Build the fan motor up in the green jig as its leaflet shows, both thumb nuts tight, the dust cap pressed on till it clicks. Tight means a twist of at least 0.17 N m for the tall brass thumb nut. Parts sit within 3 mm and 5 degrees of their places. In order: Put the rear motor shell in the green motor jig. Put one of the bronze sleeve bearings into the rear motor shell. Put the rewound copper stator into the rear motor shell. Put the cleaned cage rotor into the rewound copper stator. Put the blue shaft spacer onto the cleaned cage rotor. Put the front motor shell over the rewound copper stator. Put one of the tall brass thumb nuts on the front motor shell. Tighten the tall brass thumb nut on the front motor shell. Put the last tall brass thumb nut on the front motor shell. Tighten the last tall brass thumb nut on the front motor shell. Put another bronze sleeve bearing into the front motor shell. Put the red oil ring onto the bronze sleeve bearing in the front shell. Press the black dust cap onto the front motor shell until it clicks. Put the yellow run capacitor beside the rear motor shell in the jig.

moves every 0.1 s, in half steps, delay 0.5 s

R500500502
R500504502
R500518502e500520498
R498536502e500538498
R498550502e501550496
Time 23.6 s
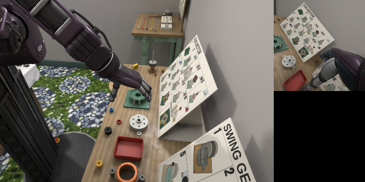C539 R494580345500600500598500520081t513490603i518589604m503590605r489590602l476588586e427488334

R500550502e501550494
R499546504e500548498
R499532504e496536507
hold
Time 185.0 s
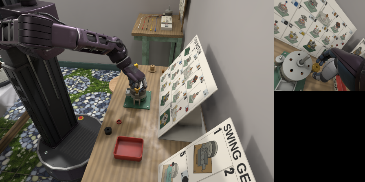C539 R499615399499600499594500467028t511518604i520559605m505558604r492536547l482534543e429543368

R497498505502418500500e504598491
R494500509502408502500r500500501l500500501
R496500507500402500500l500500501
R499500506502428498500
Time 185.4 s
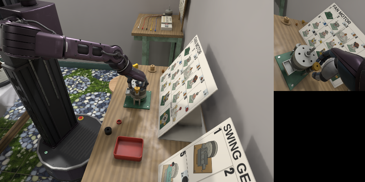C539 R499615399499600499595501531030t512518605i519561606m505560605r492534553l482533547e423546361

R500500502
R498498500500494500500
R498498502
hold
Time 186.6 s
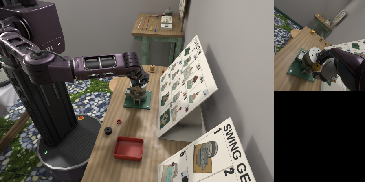C539 R499615400500600500537500593026t512520604i520558606m506558605r492534555l482532549e428567364

R500498502502584498500t503526489m500488495l501500498
R497498503502580500500t503523491i497484495m499490496r500500498e500442508
R497498503500584500500t504518493i497487496m499492497r500500498l500500498e505482507
R500498502500588498500t505513496i497490497m500495498r500500498l500500498
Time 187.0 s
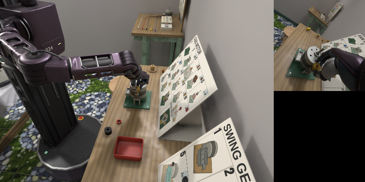C539 R499615400500600500550500587019t513524604i520556605m505554604r492534555l482532549e425565361

R502498502500598498500t505506499i497494499m500498500r500500498
R501498504500608500500t504504500i498495499m500501501r500500498l500501498e543488548
R503498505500614500500t502503500i498496499m500502501r500501498l500501499e554476569
R501500504498614500500t502502500i499497499m500502501l500501500e559456593
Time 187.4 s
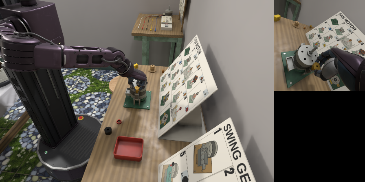C539 R499615400500600500593501536015t511526603i522554605m505552604r492534552l483533546e422552359

R502500502498614500500i499499499m500501500r500501500e557442613
R500498502498614502500t502502500i500499500r500500502l500500502e553454622
R502496502498582500500m500501500r500500503l500500503
R501498504500538500500t506504499m501500500
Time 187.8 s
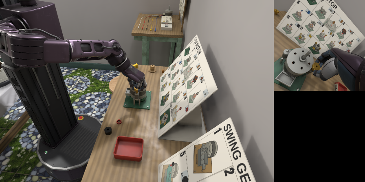C539 R499615400500600501596500471017t513523604i520554606m505552604r492534550l482533544e427551363

Rt503503499
R498500502500502502500t499502499
Rt498505499
Rt498506499i500498499m499499500
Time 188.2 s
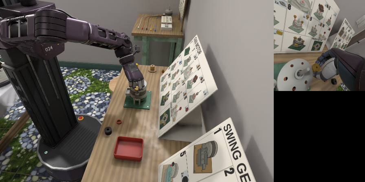C539 R499615399500600500547500412020t509521604i519554605m505554605r492535549l482534544e438542383

Rt499507499i500497499m499498500r500500499l500500499
Rt499506499
R496498499m500498499
Re500494502
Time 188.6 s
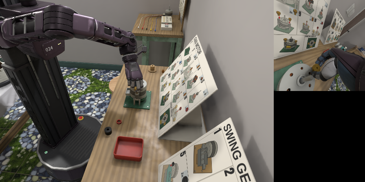C539 R499615400500600500532500405021t512520604i520553606m506554605r492535551l482534547e440542388

hold
hold
R498498502t499505499m501500500
R497498503500492500500t500502500i500499500m501500500
R500498502500454500500t500499500i500501500m500501500
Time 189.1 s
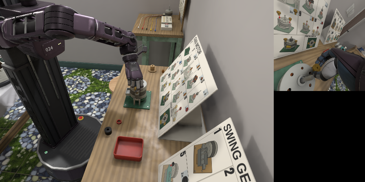C539 R499615400500600500532500405019t511521604i520553605m505553605r492535551l482534546e440542388

R500500502500414500500t500497500i500503500m499502500
R498500502500390500500t500495500i500505500m499504500e453506406
R496500501500384500500m500504500e445524396
R498498502502382500500t500499500i500504500m500504500r500500501l500500501
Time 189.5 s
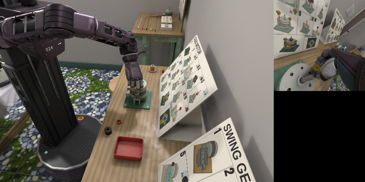C539 R499615400500600500532500405019t511521604i520553605m506553605r492535551l482534546e440542388

R500498502502384500500t501501500m500503500r500500502l500499502e451512434
R499498504500396498500r500500503
R500498502500414498500m500502501l501499502
R500498502502422500500l500500501
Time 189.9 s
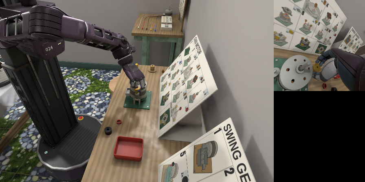C539 R499615400499600499579500439027t511517605i520557605m505556605r492535551l482534546e435541378

R502498502502424500500r500500502l500500501e490554473
R502498502500424498500l500500501e492590472
R500500500500420498500
R500502500500410500500r500499501l500500501
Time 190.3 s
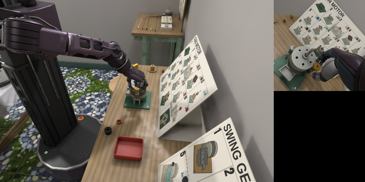C539 R499615400500600499600500509030t512518605i520560605m505560605r492535553l482533548e425544364

R499500504500400500500
R498498508500424498500
R499498506500462498500
hold
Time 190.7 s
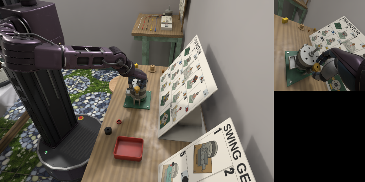C539 R499615400500600499581501558030t512518605i520560605m505561606r492534555l482533549e423554359

hold
hold
hold
hold
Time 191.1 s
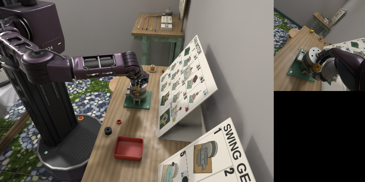C539 R499615400500600500538500593030t512518605i520560605m505561606r492534556l482533550e428566363

R502500502
hold
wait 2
R500498502500502500500t500506500i500495500m500494500
R500498502500504500500
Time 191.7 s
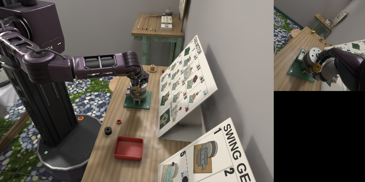C539 R499615400500600500537500593030t512518605i520560605m505561606r492534556l482533550e428567364

R500498502500506500500t500503500i499498500m500497500
R497500503500514500500t501509498i499496499m500496498r500500499l501500499
R498500502498548500500t502515495i499492498m500494497r500500497l501500498
R500500502498584500500t502513496i499493498
R500498502500594500500t502513496i499492498m500495498l501500498e473428476
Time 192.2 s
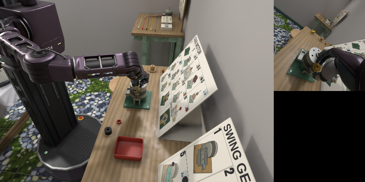C539 R499615400500600500537500593028t512519605i520559605m505560606r492534556l482533550e429567364

R499498504502588498500t503514495m500495498r500500498l500500498
R499498504502580500500t503515495i498491497m500495498r500500498
R497498505502580500500t503517494i498489497m500493498r500500498l500500498e504468509
R499498504500584500500t504516495i498490497m500494498r500500498e507494508
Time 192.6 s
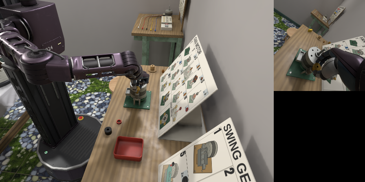C539 R499615400500600499551501586018t512525604i520556605m505554605r492534555l482533549e426565361

R502498502500590498500t505514496i499491498r500500498l500501498
R501498504500602500500t505512497i499493498m500496499r499500498
R501498504500612500500t504510498i499494499m500498500r499501498l500501498e549490558
R501498504498616500500t504507498i499496499m500499500e556472580
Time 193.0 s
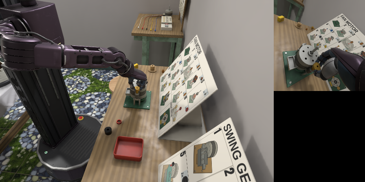C539 R499615400500600499591500541016t511526604i520555605m505553604r492533552l482533547e423551359

R501498504498616500500t504505499i499497499m500501500l500501499e559454603
R502500502498616502500t504504499i499498499r500502500l500501500e556454619
R502498502498600500500t504503500i499499500m500501501r500501501l500500501e543472604
R501498504498562500500t505505499m500499500r500500502l500499502
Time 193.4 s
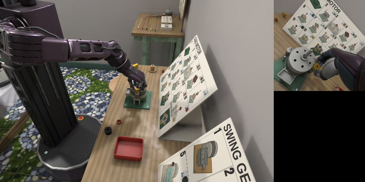C539 R499615400500600500598500481016t511525604i521555605m505553604r492533550l482534544e426550363

R502498502t506511497i499497499m500497499r500500501
Rt505508498i500498499m500498499
Rt501507498
Rt500507499l500500499
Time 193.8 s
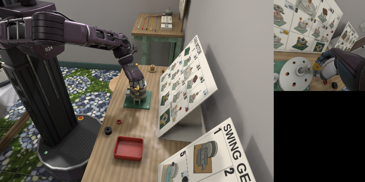C539 R499615400500600500564500423018t511523604i520554605m505553605r491534548l482535543e437543381

R500500502500496502500t500503500i500499500m500499500l500500499
R500500502502488502500t500499500i500501500m500501500l500500501
R498500500502456502500t500498500i500503500m500503500l500500501
R498500502500418500500t500496500i500505500m500505500
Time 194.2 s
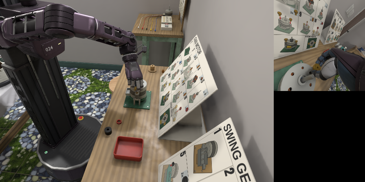C539 R499615400501600499532499405019t515523604i519553605m505554605r492535550l482534545e440542389

R496500501500392500500e455508408
R496500501500386502500
R498500500500384500500i500501500m500502500r500500501l500500501
R499500504502386500500i500501500r500499502
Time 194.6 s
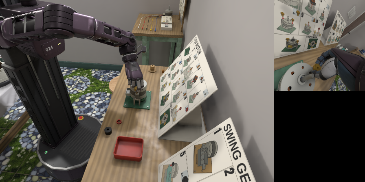C539 R499615400500600500538500408021t514521605i520554605m505554605r492535550l481534545e440542388

R499498504502398500500t499500499i500501500r500498503l501499502
R500498502500412500500i500501500m500501500r500498503l501499502
R500498502500420500500t499500500i500501501l501499502
R502498502500422500500t499500500r500500502e486558470
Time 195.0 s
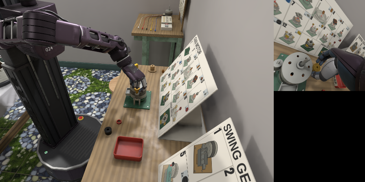C539 R499615400500600499590500456028t515518605i520558605m505559605r492535550l481534545e432542373

R502498502502422500500l500500502e490592471
R500500500500420500500e501606486
R500500500500408500500r500501501
R499500504500400500500
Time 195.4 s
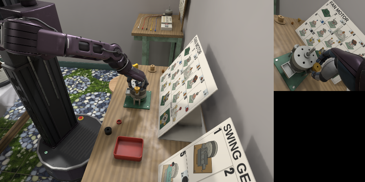C539 R499615400500600499597501522030t514518604i520560605m505560605r492533553l482533548e424544363

R499500506502424498500r500500501
hold
hold
R498498502498498500500
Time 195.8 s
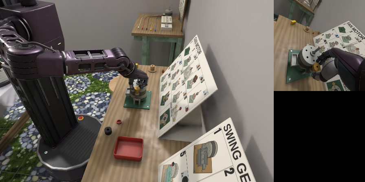C539 R499615400500600499572501570030t513518604i520560606m505561605r492533555l482533550e423559358

hold
hold
R500500502500504500500t500504500i500494499m500495500
R500500502500506500500
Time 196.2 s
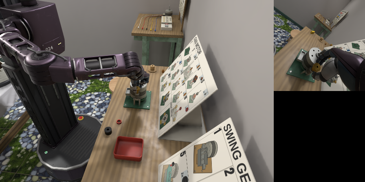C539 R499615400500600501537499593030t513518604i520560606m505561605r492534556l482533550e428568364

R500500502498508500500t500504500i500496500m500495500
R500498502498514500500t500499500i500501500m499500500
R500498502498548500500t500508498i499496499m500497499r500500499l500500499
R500500502498584500500t501519494i499490497m500492496r500500497l501500498
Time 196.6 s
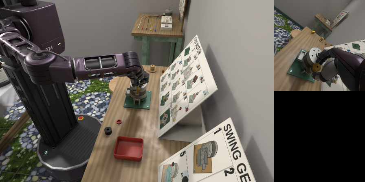C539 R499615400500600500536500593030t513518604i520560606m505561605r492534556l482533550e429568364

R498498502500596498500t501519494i499489497m500491496e470430471
R498498502502590498500t503520493i498488496m500491496l501501498
R500498502502586500500t505522492i497487496m499490496r500500498l501500498e494442501
R499498504502588500500t506522492i497486496r500500498l500500498
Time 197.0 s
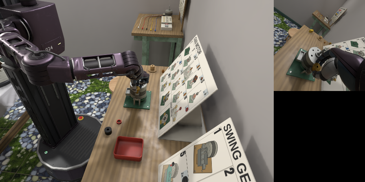C539 R499615400500600499542500591022t513521604i520556605m505556605r492534556l482533550e428567363

R499498504500592498500t508523491i498485495m499490496r500500498l500500498
R499498504500598498500t508522492i498487496m500491497r500500498l500500498
R501498504500608500500t508516495i498490497m501495499r500500498
R501498506500616500500t508511497i498492498m501498500r500500498l500501498e553480567
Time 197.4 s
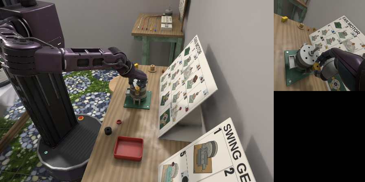C539 R499615400500600499589501546016t510526603i520555605m505553604r492534553l483533547e422556358

R501498504498618500500t508508498i498494498m500499500r500501498e563462594
R501498504498590500500t508506499i499496499m499500500e547460582
R501498504498546500500t507504499i499497499m500501500l500501500
Rt506503500i499498500r500501501l500500501
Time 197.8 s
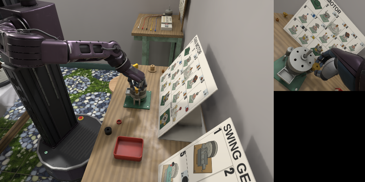C539 R499615400500600500599500483014t509526603i521554605m504551604r492533550l482533545e425552361

R502498502500504502500t506502500i500499500r500501502l500500502
Rt505503500
Rr500500502l500499502
hold
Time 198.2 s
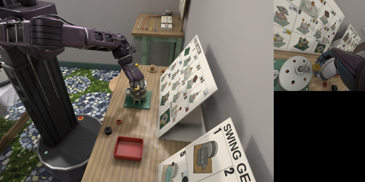C539 R499615400501600500566499425017t509523604i520554605m505553605r492534548l482534543e435546375

Rt503502500l500500501
R501502506t501501500i500499500r500500499l500501499e503496507
R501502506500494500500t500499500i500501500m500501500e499490504
R501502504500468500500t500497500i500504500m500504500e489490485
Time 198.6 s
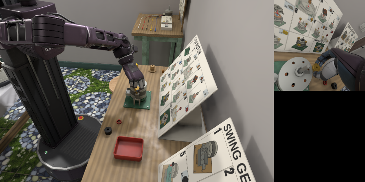C539 R499615400501600500564499423020t510522604i520554605m505553604r492535550l482534545e436545377

R499500504500440502500t501495500i500506500m500505500
R498498502500426502500
R498498502500430500500t501499500i500504500m500503500r500500502l500500501
R500498502500456498500t502501500i500502500r500499504
Rm500502501l501498503
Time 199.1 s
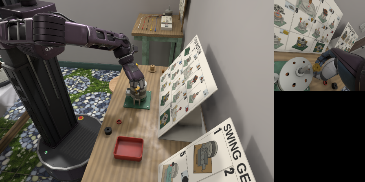C539 R499615400501600500565499424021t509521605i520554606m505554605r492535550l482534545e436544378

Rt502501500
R500500502500500500500r500500502l501499502
Rl500500502
Rt500502500i500498500m500498500
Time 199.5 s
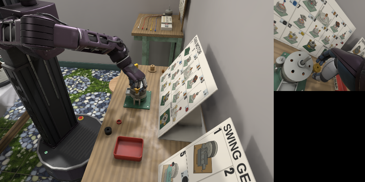C539 R499615400500600499589500455030t510516605i520560606m505559605r492535550l482534545e430544369

Rt500506500i500494500m500494500
hold
R499498504500502502500t500505500i500495500m500495500
Rt501510497i499496498m500496498e503494507
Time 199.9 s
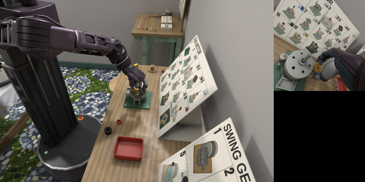C539 R499615400501600499594499467031t512518605i520561606m505561606r492534554l482532548e429544368

R500498502500510500500t502521493i498491497m500492496r500500498l500500498
R500498502500524498500t503526490i498489496m499490495l501500498
R500498500500534500500t504526489i499488496m499490495r500500497
R500498500500538500500t504527488l501500498
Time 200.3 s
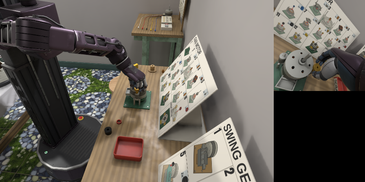C539 R499615400501600500594499467023t512521605i520556606m505556606r492534555l482533550e429544368

R500498500500538500500t505526489i498488496r499500498e517494526
R500498500498540500500t506523491i497489496m500492497r499500498l500500498
R500498500498540500500t507520493i497491497m500493498r500500498l500500498
R500498500498540500500t507517494i498493498m500495498r500500498
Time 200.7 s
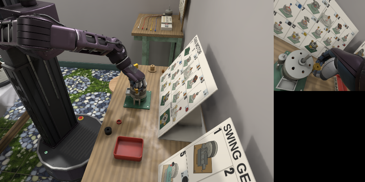C539 R499615400500600500591500459017t512524604i519554605m505553604r492534554l482533548e430544369

R500498500500530500500t507513495i499495498m500496498r500500498l500501498
Rt508511497i499496499m500498499r500501498
Rt508510498
Rt508515495i499494498m500496498r500501499l500501499
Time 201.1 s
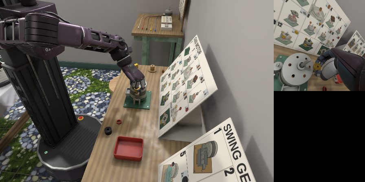C539 R499615400500600500578500437015t509526604i520553605m504553604r492534551l483533546e433544374

Rt508519493i499492497m500495498
Rt508521493i499489497m500493498r500501499
Rt508524491i498487496m500491497l500501500
Rt506519494i498490497m500493498
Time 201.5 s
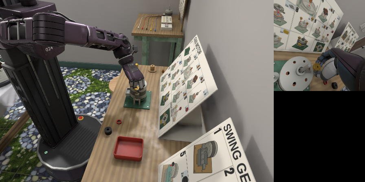C539 R499615400500600500564500423016t509525603i520554605m505553604r492534549l482534544e436545378

R503498505t502505499i499498499m500499499l500499500
R505498507500492500500t500499500i500502500m500503500r500499501l500499500
R503498507500458500500t500497500i500504500m500505500
R501498504500422500500t501496500i500505500m500505500e466492449
R500498502500404500500i500502500m500503500
R498500502500408500500
R498500502500442498500t501499500i500501500m500501500r500500502l500500501
